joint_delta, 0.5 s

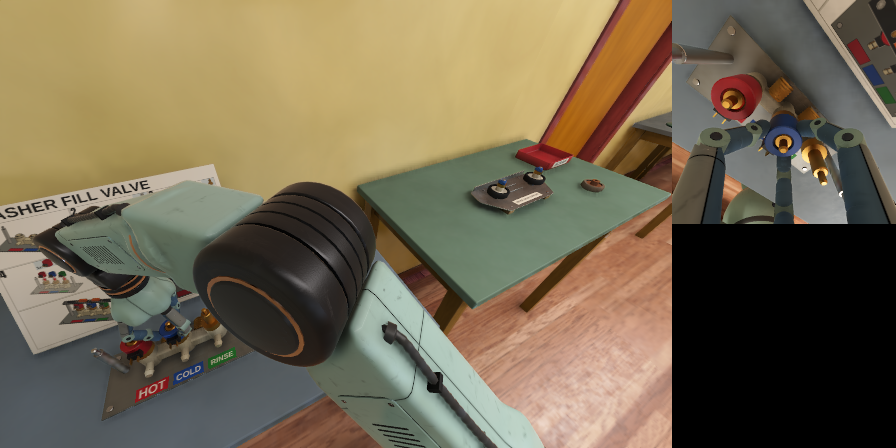R joints -48 33 74 -7 68 118, 387 425 1024, -1 0 -100, 38 -93 0, 35, tips 0 -26 146, 21 12 146, -23 13 146. Torso joints 260. Base. Camera 52 182 1516, 70 -25 -67, -33 -94 0

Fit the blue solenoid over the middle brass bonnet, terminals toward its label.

R500500499500501500509t500494500i505503501m495503501
